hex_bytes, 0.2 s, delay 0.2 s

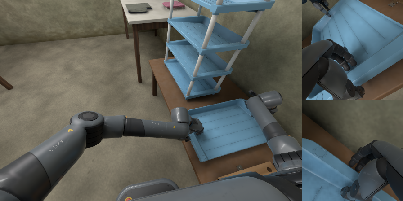R 672 636 422, -1 100 0, 97 0 25, 46, tips 17 15 124, 26 78 124, 6 78 125, -13 40 67. L 227 636 290, -1 100 0, -97 -1 -25, 46, tips 17 -15 123, 26 -78 124, 6 -78 124, -15 -78 121. Base. Head -10 50. Camera 1183, 0 77 64, 100 0 0

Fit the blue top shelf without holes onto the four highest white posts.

80080080080080080094A7FF83680A8027D78008007CC8018008008008008008008008008009287FB7D17FF7FB82A7FF8008388007FC83A7FE800800800800800
